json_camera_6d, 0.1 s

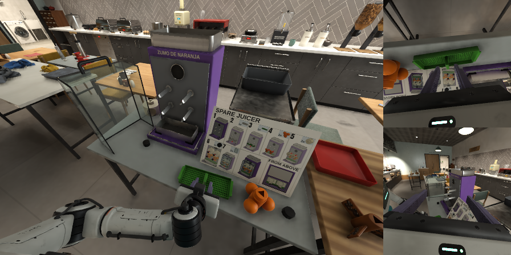R 328 -8 171, -71 -39 59, 71 -36 61, 128. L 49 231 548, 23 5 97, -95 -22 24, 46. Base. Head 9 43. Camera 613, 0 -74 -68
{"right": {"position": [0.328, -0.008, 0.171], "rotation": [0.029, -0.847, -0.531, 0.709, -0.357, 0.609], "gripper": 0.128}, "left": {"position": [0.049, 0.231, 0.548], "rotation": [-0.228, 0.974, 0.004, -0.946, -0.222, 0.236], "gripper": 0.046}, "base": [0.000, 0.000, 0.000], "head": [0.161, 0.742]}

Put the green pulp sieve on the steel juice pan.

{"right": {"position": [0.328, -0.008, 0.171], "rotation": [0.029, -0.847, -0.531, 0.708, -0.357, 0.609], "gripper": 0.128}, "left": {"position": [0.055, 0.234, 0.575], "rotation": [-0.225, 0.974, 0.000, -0.946, -0.219, 0.239], "gripper": 0.046}, "base": [0.000, 0.000, 0.000], "head": [0.161, 0.742]}
